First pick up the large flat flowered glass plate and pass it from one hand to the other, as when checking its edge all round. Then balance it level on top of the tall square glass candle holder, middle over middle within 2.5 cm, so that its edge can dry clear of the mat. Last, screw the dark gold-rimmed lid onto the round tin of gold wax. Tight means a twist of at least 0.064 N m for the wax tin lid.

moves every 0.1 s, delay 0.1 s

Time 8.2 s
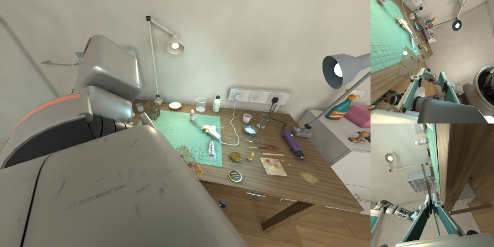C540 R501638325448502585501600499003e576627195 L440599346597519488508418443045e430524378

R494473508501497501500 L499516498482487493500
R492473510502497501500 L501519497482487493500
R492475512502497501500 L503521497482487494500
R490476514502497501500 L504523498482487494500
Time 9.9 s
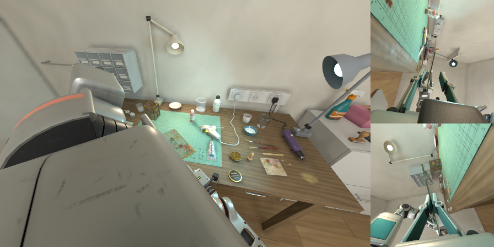C540 R491621339439500580501600500003e578618216 L444620344597500524500400500045e407551368

R500499499
R499498498
hold
hold
R500499500
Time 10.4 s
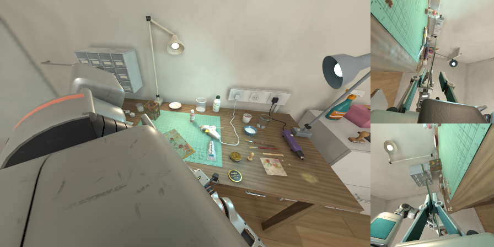C540 R491621338439500580501600500003e578618216 L445620344597500524500400500045e407551368

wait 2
L508501501500500500497
L516502503500501500495
L526502506
L531502507
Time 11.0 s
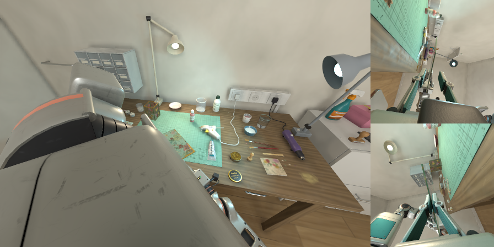C540 R491621338439500580501600500003e578618216 L447621345597500524500400500040e408550368

L530502508
L526501506500500501497
L520500505
L514500503
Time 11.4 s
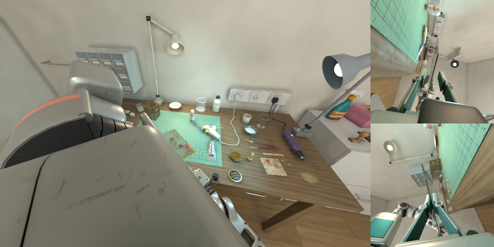C540 R491621338439500580501600500003e578618216 L456621347597500524500400500037e410548370

L509500502
hold
hold
L500500500500500500464
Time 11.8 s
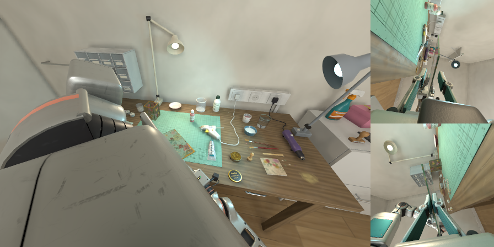C540 R491621338439500580501600500003e578618216 L460621348597500524500400500037e411547371

hold
hold
hold
hold
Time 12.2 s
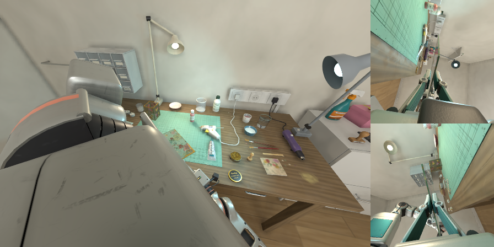C540 R491621338439500580501600500003e578618216 L460621348597500524500400500003e411547371

hold
R500499500500500501500
hold
hold
R500499500499500500532
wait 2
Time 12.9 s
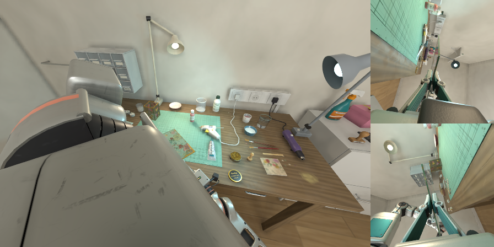C540 R491621338439500579501600500003e578618216 L460621348597500524500400501003e411547371

R500500499500500501500
R500501499
hold
R503501496
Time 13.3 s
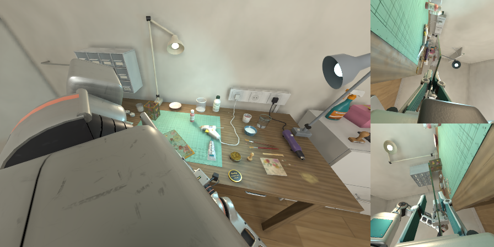C540 R491620338439500579500600500038e578618216 L460622348597501524501400500003e411547371

R508500489
R516500480
R522499472
R523500470 L499498507500498499500
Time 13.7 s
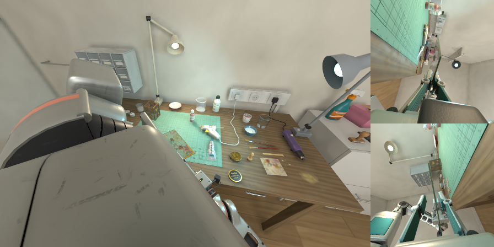C540 R493620335439500579500600500038e580619213 L460622348597501524501400500003e411547371

R520499473 L498496520500495499500
R514500481 L496494536500491499500
R508500490 L494493550500488499500
R503500496 L492492559501486499500
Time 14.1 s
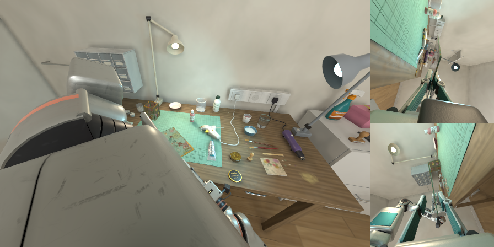C540 R500620326440501580500600500038e586620204 L459621353596501529501400501003e412546372

L490491563501484499500
L488491565501483499500
L487491565501483499500
L485492565501483499500
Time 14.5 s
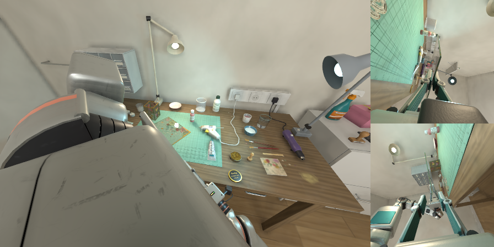C540 R501620325439500579500600500038e587619203 L456618374589501545501400501003e417540374

L483493564501482499500
L481494564501482499500
L478494563501481499500
L476495562501481499500
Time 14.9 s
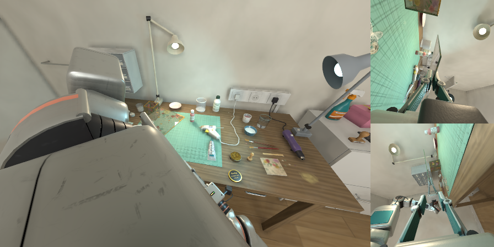C540 R501620325439500579500600500038e587619203 L451616395579501562501400501003e421536376

L473496561501481500500
L470497559501481500500e510497504
L468498558501480500500
L468499554501481499500
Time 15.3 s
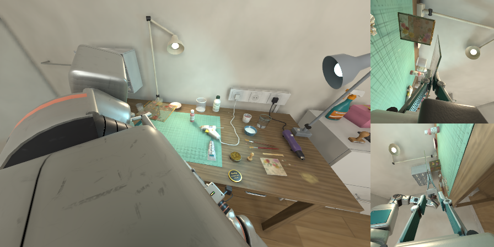C540 R501620325439500579500600500038e587619203 L443615416564501577501400500003e426534378

L470499548501482499500
L474499539501486500500
L480499530501489500500
L486500520501493500500
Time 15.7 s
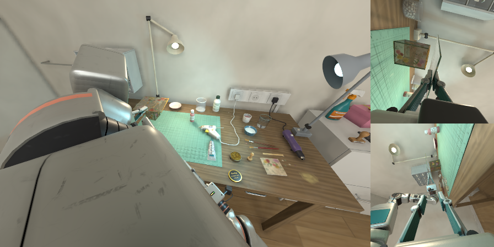C540 R501620325439500579500600500038e587619203 L433615432547501588501400500003e429534379

hold
L496499504
hold
hold
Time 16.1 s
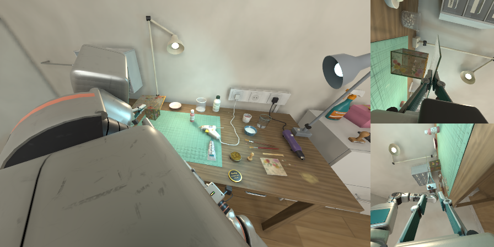C540 R501620325439500579500600500038e587619203 L430615437541501591501400500003e430534379

L500499500501499499500
hold
hold
L502505500
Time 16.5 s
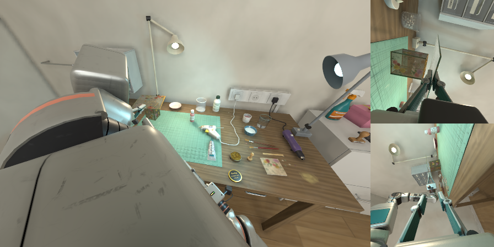C540 R501620325439500579500600500038e587619203 L429615437540501591500400500003e430534379

L503510500502500499500
L503513500
L502513500
L501510500e488507495
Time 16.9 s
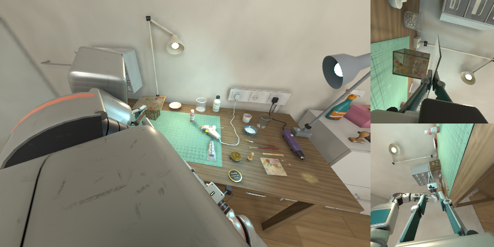C540 R501620325439500579500600500038e587619203 L430617437540499592500400499003e427537379

L501507499e489504495
Le491502496
L500501500
L500501500
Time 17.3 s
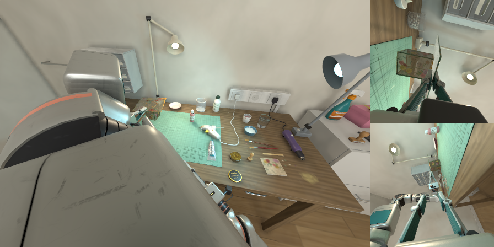C540 R501620325439500579500600500038e588619203 L430620437540499592500400499003e424539377

hold
hold
hold
L500500500499500501530
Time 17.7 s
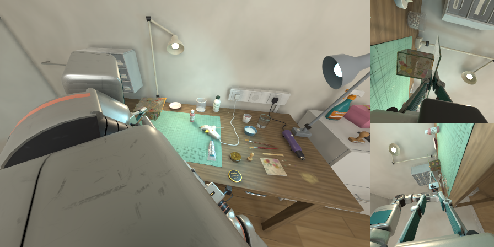C540 R501620325439500579500600500038e588619203 L430621438540498592499400499003e422540377

hold
hold
hold
hold
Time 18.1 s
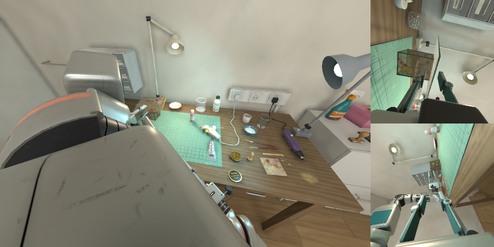C540 R501620325439500579500600500038e588619203 L430621438540499592500400499036e423539377

hold
L498500495
L494499486499500500500
L489499474
L485498465498500500500
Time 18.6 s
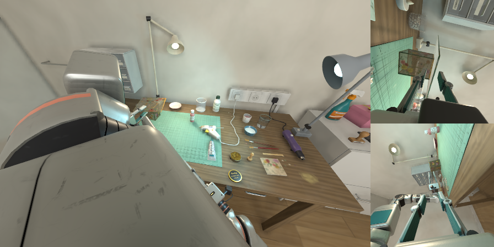C540 R501620325439500579500600500038e588619203 L429621435540500592500400500036e423539377

L482494460496501501500
L481484459492503503500
L482477464490504504500
L486474472489505504500
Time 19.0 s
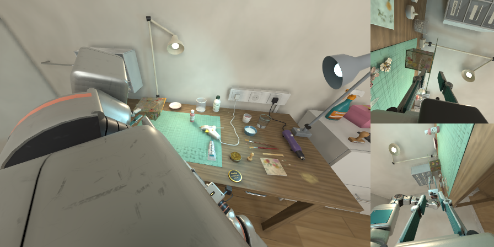C540 R501620325439500579500600500038e588619203 L424618422542507591502400507036e424537378

L490480481492504503500
L494488491
hold
hold
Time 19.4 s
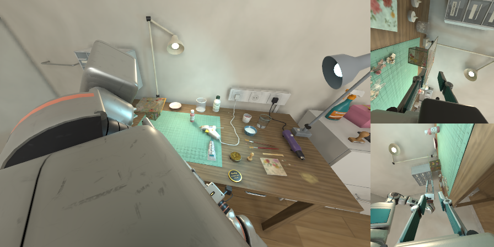C540 R501620325439500579500600500038e588619203 L420612416545517588506401516036e432530380

hold
L500500500500500500500
L500498498499500500500
L496488492495500502500
L491476484491501504500e521476502
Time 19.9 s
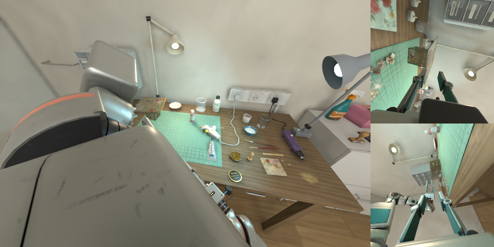C540 R501620325439500579500600500038e588619203 L420611416545517588506401516036e432530380

L487461476485501506500e529460499
L484449470482500507500e536452496
L483441467479498508500e547453495
L484438466479496509500e553455493
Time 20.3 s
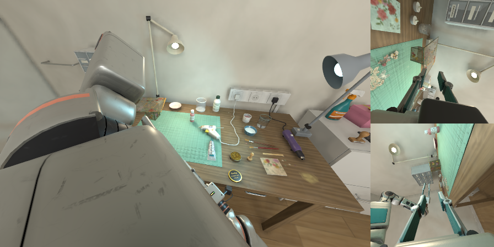C540 R501620325439500579500600500038e587619203 L416601409544532584512405530036e441519380

L487437466479494510500e557463492
L490437466480493511500e559471491
L493437466480491511500
L497437465481489511500
